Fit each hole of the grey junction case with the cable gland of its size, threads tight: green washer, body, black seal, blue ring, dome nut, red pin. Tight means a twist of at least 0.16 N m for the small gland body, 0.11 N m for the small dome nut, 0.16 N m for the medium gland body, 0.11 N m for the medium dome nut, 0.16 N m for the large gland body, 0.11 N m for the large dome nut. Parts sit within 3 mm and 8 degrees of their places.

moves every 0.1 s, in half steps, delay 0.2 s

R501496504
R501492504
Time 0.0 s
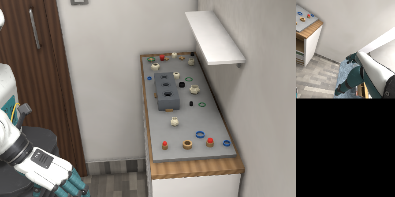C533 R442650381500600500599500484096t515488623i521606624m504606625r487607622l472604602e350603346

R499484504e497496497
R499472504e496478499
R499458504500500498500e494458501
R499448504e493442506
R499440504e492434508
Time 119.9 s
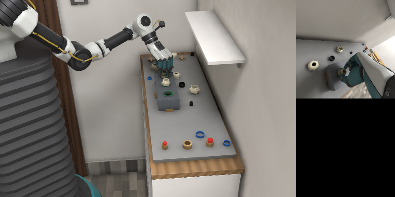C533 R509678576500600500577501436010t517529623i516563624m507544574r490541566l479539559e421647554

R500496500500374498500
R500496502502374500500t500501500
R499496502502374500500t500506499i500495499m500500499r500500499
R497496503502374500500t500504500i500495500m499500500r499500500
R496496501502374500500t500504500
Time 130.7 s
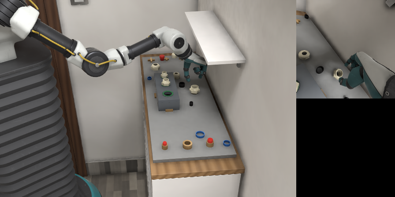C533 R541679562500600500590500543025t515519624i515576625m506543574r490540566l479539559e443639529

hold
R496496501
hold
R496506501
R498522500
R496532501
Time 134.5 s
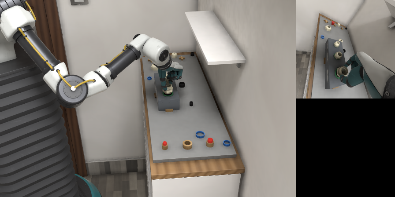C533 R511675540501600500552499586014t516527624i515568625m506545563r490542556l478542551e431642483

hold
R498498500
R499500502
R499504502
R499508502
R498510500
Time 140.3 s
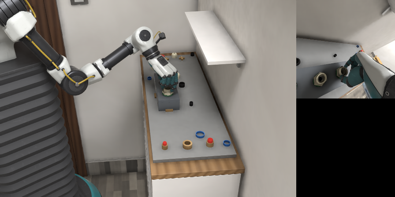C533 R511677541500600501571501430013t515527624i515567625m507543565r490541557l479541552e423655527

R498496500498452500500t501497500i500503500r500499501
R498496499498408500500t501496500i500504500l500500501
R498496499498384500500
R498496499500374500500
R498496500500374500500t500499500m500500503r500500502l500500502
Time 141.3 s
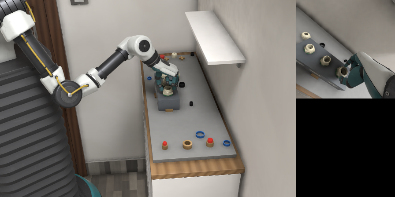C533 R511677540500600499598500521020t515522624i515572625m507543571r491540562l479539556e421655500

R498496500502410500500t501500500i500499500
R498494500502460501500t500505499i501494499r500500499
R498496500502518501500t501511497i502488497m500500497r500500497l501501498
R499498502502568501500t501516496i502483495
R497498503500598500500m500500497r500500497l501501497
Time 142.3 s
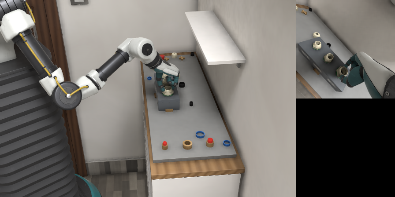C533 R511677541500600501598500522013t514527624i515567625m507543569r490540561l479540555e421655499

R499496502498628500500
R499496502498628500500m500501498r500501498l500501498
R498496500498616500500t502513497i502488497
R498496500496568501500t501504499i501496499m500500501r500500501l500500501
R498496500498506500500t501499500i500501500
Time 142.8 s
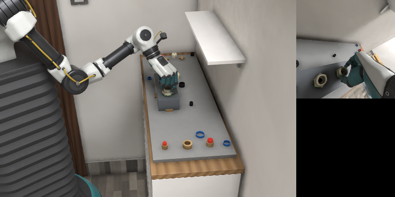C533 R511677541501600502568501427014t515526624i515567625m507544565r490541558l478540552e423655528

R498496500498442500500t501497500i500503500
R498496499500402500500t501496500i500504500
R496496499498380500500
R496496501500374500500
R498496500500372500500t500499500i500501500m500500503r500500502l501499502
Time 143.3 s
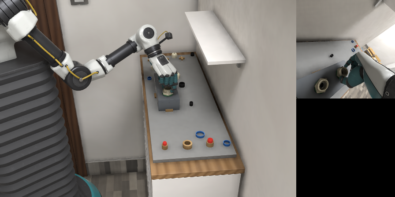C533 R511677541500600500570500429019t515523624i515570625m507544566r490541559l478540553e423655528

R499496502500374500500t500501500i500499500m499500509r500500507l501499506
R499496502502376500500t500501500m499500506r500500504l500499503
R497496503502384500500t500503500i500497500m500500505r500500504l500500504
R496494501502386500500t500504500i500496500
R496494501502390500500t500504500i500496500
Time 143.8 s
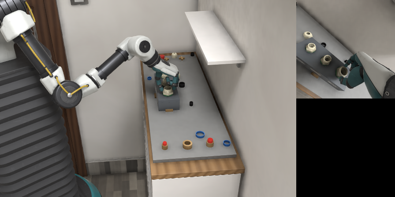C533 R511677541500600499597500525020t515522624i515571625m506543572r490540564l479539558e421655499

R499494502502412501500t500501500i499500500r500500501
R500494502502450501500t501503499i501495499m500500499l500500499
Rt501510498i502488497m500500497r500500497l500500497
R498496500502498500500t501516496i502483496l501500497
Ri502485496m500500497r500500497
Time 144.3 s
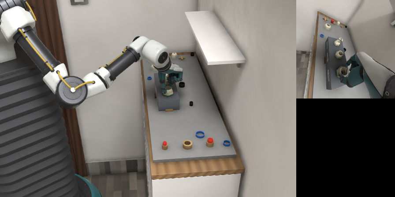C533 R511677541500600500552500585016t515525624i515569625m507543574r490540566l478539560e430644484

Rt500517496i502484496m500500497r500500497l501501498
R498496500500502500500m500500497l501501498
R498496500500514500500m500500497r500500497l500500498
R498498500500530500500m500500497r500500497l500500498
R498498500500562500500
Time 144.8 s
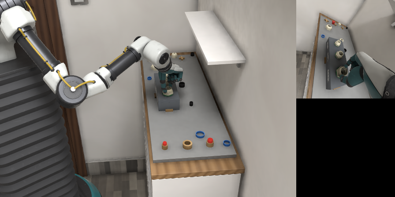C533 R511677541500600500552499586013t516527624i515567625m507543569r490540561l479540555e430643484

R498498500500592500500m500500497r500501497l500501498
R498498500500610500500t502515496l500501498
R499498502500618500500
R498498500498622500500t502514496i502485496m500501499r499501499l500501499
R498498500498624500500
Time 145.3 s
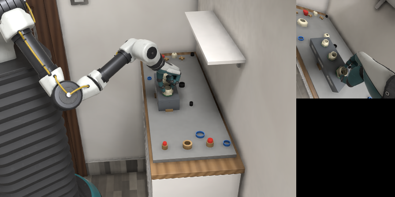C533 R511677541500600501589499546013t515527624i515568625m507543564r490541557l479541552e423652491

R498498500498626500500
R498498500498626500500t502516495i502484495m500501499r500502499
R498498500499626502500
R498498500499624502500t502515496i502486496
R498496500498582500500t501507499i501494499r500499500
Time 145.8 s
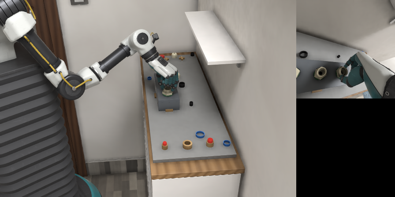C533 R511677541501600501585500447014t515526624i516567625m507544563r490542556l478542551e421657522

R498496500498524500500t501500500i500501500m500499501
R496498501498458500500t501498500i500503500
R496498501500412500500t501496500i500505500
R496496499500384500500
R498494499500374498500m500500501r500500501l500500501
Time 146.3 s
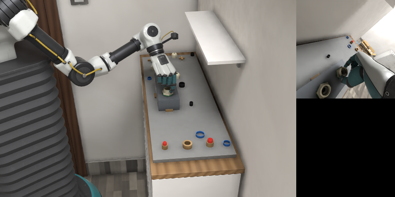C533 R511677541500600500553500415017t515524624i516569625m507544563r490542556l478542551e426652532

R498494500500372498500m500499505r500500503l501498503
R499496502501374498500t500501500i499499500m499500511r500498508l501497507
R499496502502376500500t500504500i500497500m499500508r500498508l501498507
R499496502502382500500t500501500i500499500m500501505r500499506
R497494503502384500500t500504500i500495500l500500502
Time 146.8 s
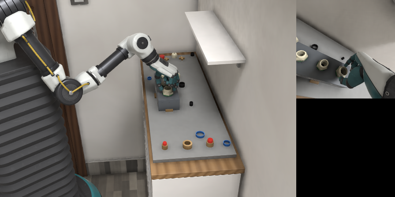C533 R511678540500600499600500499021t515521624i516572625m506543569r490541560l479540555e419657507

R497494503502388500500t500504500m500500501
R499494502502406500500t499500500i499500500
R499494502502456500500t500504499i501494498m500500499l500500499
R499494502502512501500t501510497i502488497m500500497r500500497l501500498
R497496503502564501500t501516496i502484496l501500497
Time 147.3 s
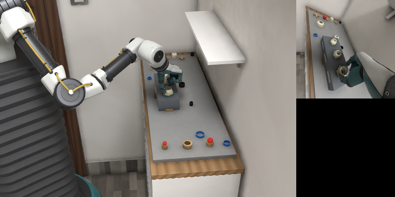C533 R511678540501600499561500579016t515526624i515570626m506544574r490540566l479539559e428645485

R497496503502596500500m500500497r500500497
R497496503500614498500t502516496i501485496m500500497r500500497l501500497
R498496500500620500500t504516496m500500497r500500497
R498496500500624500500m500500497r500500497l500500498
R498496500500626500500m500500497r500500497l500500498
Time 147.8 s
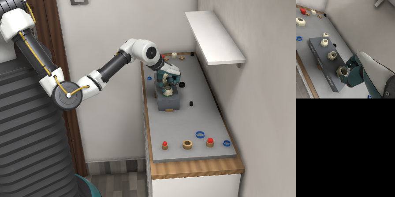C533 R511678541500600500591500542013t514527624i515568625m506544570r490540562l479539556e422652493

R499496502498626500500
R499496502498628500500m500500497r500501498l500501498
R499496502498626500500
R499496502498620500500t502513497i502488497
R500494500498574500500t501505499i501495499m500500501
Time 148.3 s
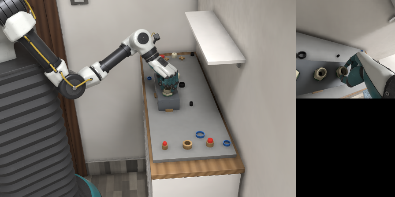C533 R511678541500600501583501444014t515527624i515567625m506544566r490540558l479539553e421657523

R500494500498514500500t500499500i500501500r500499501l500499501
R498496500498448500500t501497500i500503500
R498496499498404500500t502497500i500504500m500500501
R496496499500380500500
R496494499500376498500
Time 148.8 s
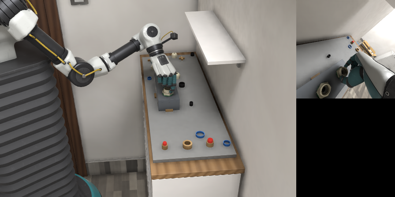C533 R511678541500600501555500416017t514524624i515569625m506544565r491540558l479539553e426652532

R498496500500374498500t500498500m500500502r500500502l501500502
R499496502500374498500t499500500i500499500m500500505r500500503l501500503
R499496502502376500500m500500506r500499503l500499503
R497496503502380500500t500502500m500500506r499501506l500500505
R497496503502384501500t500505500i500496500
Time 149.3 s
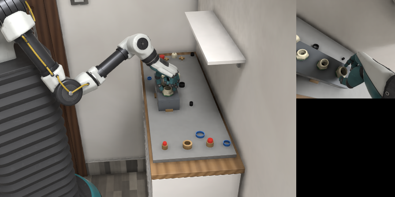C533 R511678540500600499600500502021t515522624i515572625m506544568r491540560l479539555e419657506

R497496503502388501500
R499494502502414500500i500496500r500500501
R498494500502464500500t500503499i501496499
R498496500502522500500t501510497i502490497m500500497r500500497l500500498
R498496500500572502500t500516495i502484495l501500497
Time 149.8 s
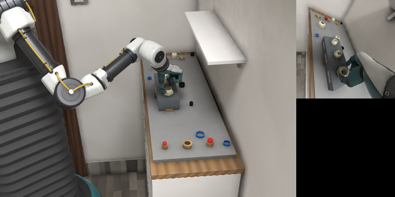C533 R511678541501600499560500580016t515526624i515570625m507543574r490540566l479539560e428645485

R499496502500602500500m500500497r500500497
R499496502500616500500t502515496m500500497r500500497l501501497
R498496500500620498500i502485496m500500497
R500496500500622500500m500500497r500500497l500500498
R498496500498626500500m500500497r500501497l500500498
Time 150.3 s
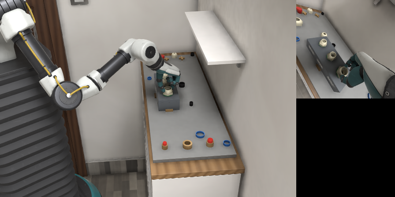C533 R511678541500600500592500538013t514527624i515568625m507544570r490540562l479539556e422653494

R498496500498626500500
R499496502498626500500m500500497r500501497l500501498
R498496500498626500500
R498494500498614500500t502511498i501490498
R498494500498562500500t501503499i500497499m500500501r500500501l500500501
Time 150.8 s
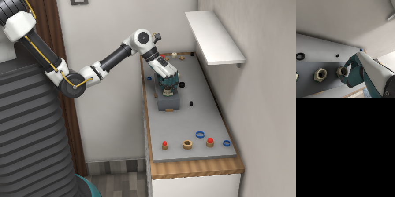C533 R511678541500600501581501441014t515527624i516567625m507544566r490541558l479540553e421656524

R498494500498498500500t500499500i500501500m500500502
R498496499498436500500t501497500i500503500l500499501
R496496499498398500500
R496496499500378500500
R496496501500374500500
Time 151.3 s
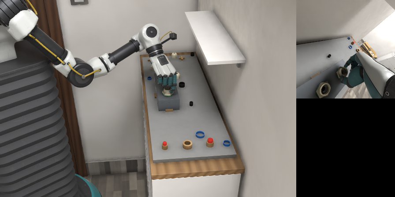C533 R511678541500600500558500418017t514524624i516569625m507544566r490541558l478540553e425653531

R499496502500374500500t500498500i500501500m500500503r500500502l501500502
R499496502500374500500t500499500i499500500m500500505r500498503l501500504
R499496502502378500500m500500506r500498504
R497496503502382500500t500504500i499497500m500500505r500500506l500500504
R497496503502386500500
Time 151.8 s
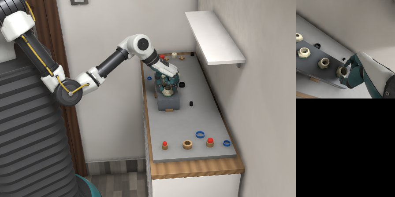C533 R511678540500600499600500507020t515522624i515571625m507544569r490541560l479539555e420657505

R497494503502388500500t500504500i500496500
R499494502504416499500t501501500i501498500
R499494502504454499500t501507498i502491498m500500498r500500498l500500499
Rt501514496i502486496m500500497r500500497l501500497
Rt500515496i502485496m500500497r500500497
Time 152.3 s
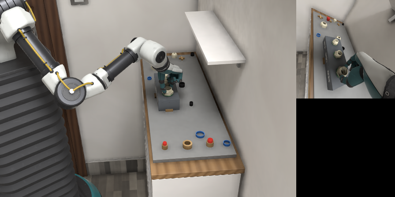C533 R511678541501600499557500582016t515525624i515569625m507543574r490540566l478539559e429645485

Rt500515496i502485496m500500497r500500497l501501497
R498496500500504500500t500515496m500500497r500500497
R498496500500514500500i502485496m500500497r500500497l500500498
R498496500500534500500m500500497r500500497l500500498
R498496500500566502500
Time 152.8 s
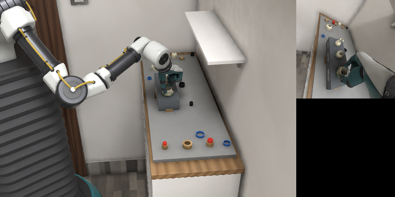C533 R511678541501600500552499585014t516527624i515568625m507544569r490540562l479540555e430644484

R498498500500594500500m500500497r500501497l500501498
R498496500500612500500
R498496500498618500500
R498496500498622500500t502515496m500501498r499501499l500501499
R498496500498624500500
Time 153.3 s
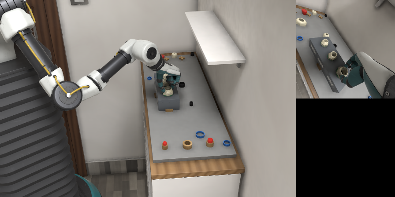C533 R511678541500600501590499544014t515527624i515567625m507544565r490541557l479541552e422652492

R498496500498626500500
R498496500498626500500r500501499
R498496500498626500500
R498496500498620500500t502514497i502488497
R498496500498578500500t501506499i501495499
